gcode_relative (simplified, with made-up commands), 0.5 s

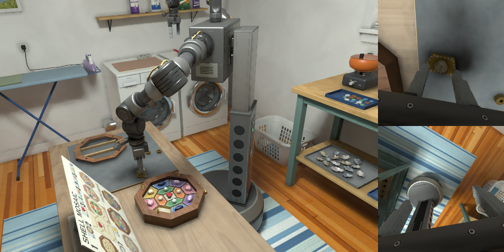R 453 -358 456, 0 0 -100, 0 -100 0, 110. L 214 619 53, 0 0 -100, 62 -79 0, 42. Base. Camera -386 1464 763, 35 -82 -46, -93 -37 -5

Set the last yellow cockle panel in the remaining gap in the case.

T2 G91 G1 X0.4 Y0.4 Z-17.3
